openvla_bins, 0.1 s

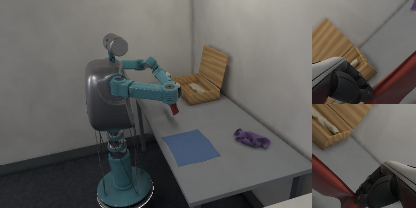R 133 -47 1762, 7 90 44, 97 -17 19, 0, tips 14 38 125, 20 51 126, 5 52 126. L 78 -141 1963, 6 90 44, -96 17 -20, 0, tips 15 -39 125, 21 -47 124, 7 -50 126. Base. Camera 963, -8 -89 -44

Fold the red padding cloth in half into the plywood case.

135 120 128 128 127 127 0 128 128 128 128 128 128 128 128 128 133 120 128 129 128 127 1 128 128 128 128 128 128 128 128 128 128 128 128
